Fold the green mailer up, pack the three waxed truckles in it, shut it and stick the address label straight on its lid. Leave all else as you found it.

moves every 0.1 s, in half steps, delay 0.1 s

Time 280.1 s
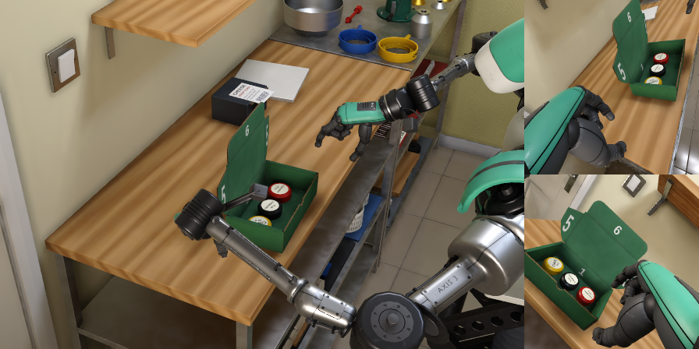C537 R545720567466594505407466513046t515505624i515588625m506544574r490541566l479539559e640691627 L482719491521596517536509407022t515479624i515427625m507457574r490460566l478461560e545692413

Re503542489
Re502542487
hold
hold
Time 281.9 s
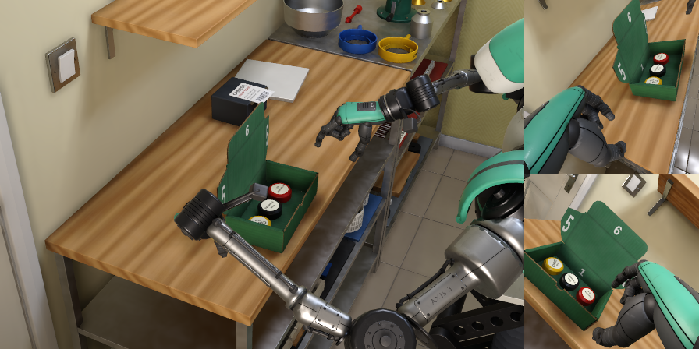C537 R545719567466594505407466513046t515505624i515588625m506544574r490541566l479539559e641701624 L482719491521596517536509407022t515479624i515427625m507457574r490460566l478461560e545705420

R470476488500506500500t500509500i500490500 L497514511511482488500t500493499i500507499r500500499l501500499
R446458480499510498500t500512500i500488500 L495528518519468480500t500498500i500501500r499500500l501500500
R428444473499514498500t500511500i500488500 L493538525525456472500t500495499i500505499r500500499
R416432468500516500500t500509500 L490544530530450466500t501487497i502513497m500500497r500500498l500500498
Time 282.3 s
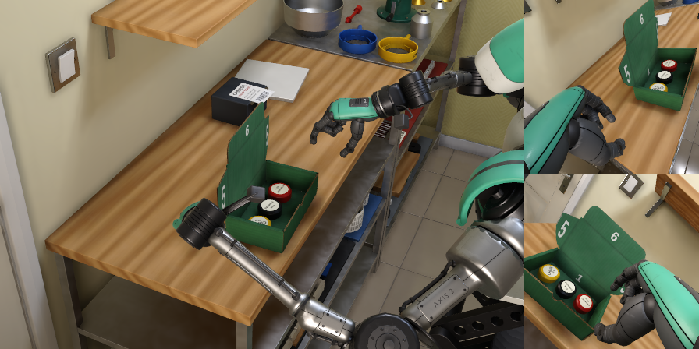C537 R539715565467594506407466517034t515513624i515579625m506544574r490541566l479539559e630702621 L482722494526592528549512414015t515474624i515432625m507457574r490460566l479461559e547708419

R409426464500518500500t500508500i500495500 L493546533533446463500t500498500i500502500m499500500r501500500l500501500
R407422464502518499500t501500500i501496500e385452433 L495548535533444463500t499505501i499495501m500500501r500500501l500500501
R409426464502518499500t501512497i502484496m500500498r500500498l500500499e398444427 L495548535532444466500t499509502m500500502l500500501
R412442467500516500500t500502500i500498500m500500501r500499500l500500501e420450431 L495542535529452469500i499496501
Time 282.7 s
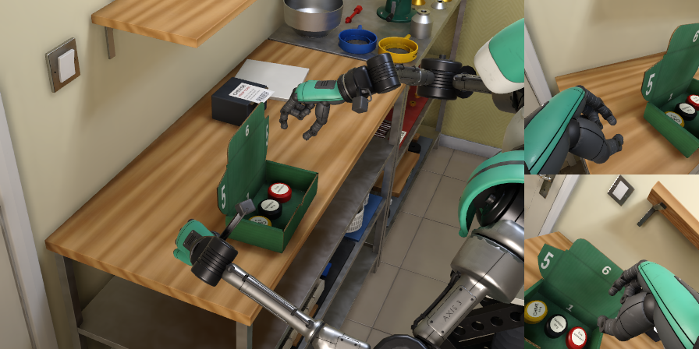C537 R519699558469595510410468528020t515522624i515571625m506544574r490541566l479539559e604697608 L480732502532574560581512443009t515470624i516435625m506457573r491460565l479461559e555717417

R413462471501512502500t501511498i501492498m500500499r500500499l500500499 L493540535523466473500
R410486476t500497501i499507502m500500501r500500501l500500501 L485536542517486481500
R411508480 L474534549509504489500
R427514485m500500501 L465532560503522495500
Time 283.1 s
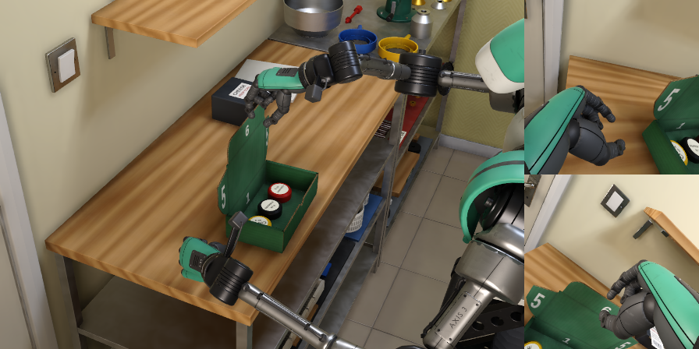C537 R500691551471595513412468536009t516530623i516564624m506544573r490540566l479539559e589687594 L478740511527555579594502466017t515476624i515431626m506457574r490460566l479461560e559724421

R451510489499500502500 L461532567501534498500
R476506496 L469524559500532500500
L480514539499524502500
L490506517
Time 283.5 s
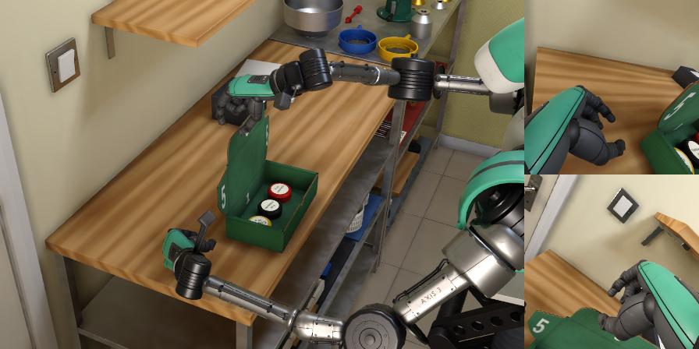C537 R488693548471595512412468536017t515525624i515569626m506544574r490541566l479539560e585686586 L471746524545552572585500448017t515476624i515431626m506457574r490460566l479461560e547723442

hold
R500500500 L499500498500500500500
L499500498
hold
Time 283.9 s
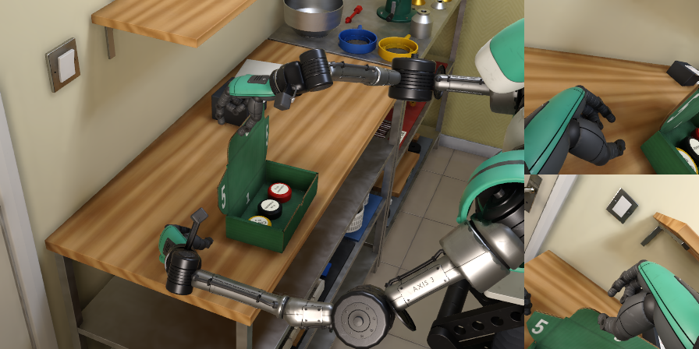C537 R488693548470595512413468536017t515525624i515569626m506544574r490541566l479539560e585686586 L470747526548553570582500443017t515476624i515431626m506457574r490460566l479461560e544720447

hold
hold
R504518499499500496500t500505500i500495500 L503502518500504500500
R504540501498500492500 L507504540500510500500
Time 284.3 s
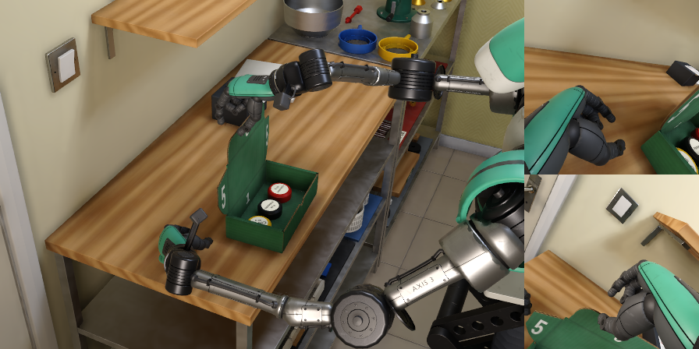C537 R488693549470595512413468536017t515525624i515569626m506544574r490541566l479539560e585686586 L470747526548553570582500443017t515476624i515431626m506457574r490460566l479461560e544720447

R501550504497500490500i500494500 L511508561500514500500
R499546502496500493500t499504500i500494500 L515508573500516500500
R500526500i500494500 L523508573
R502508499499500498500t500503500i501494500e501496504 L526508563
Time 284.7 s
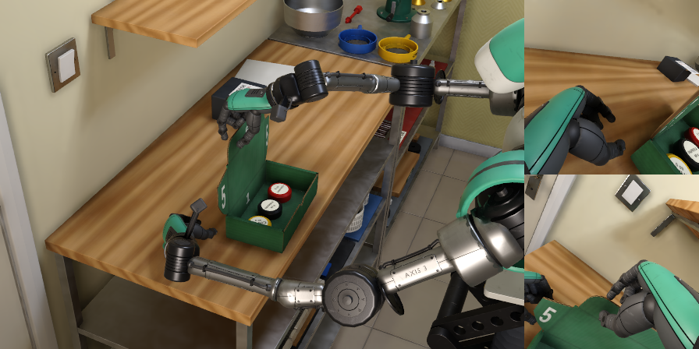C537 R489703549476596510411474537008t515530624i515563626m506544574r490541566l479539560e585690586 L473749538555553565576500435017t515476624i515431626m506457574r490460566l479461560e541717458

Rt500503500i501494500 L527506536
Rt500504500i500494500 L524500512
Rt500504500i500494499 L515500500
Rt500504500i501495499
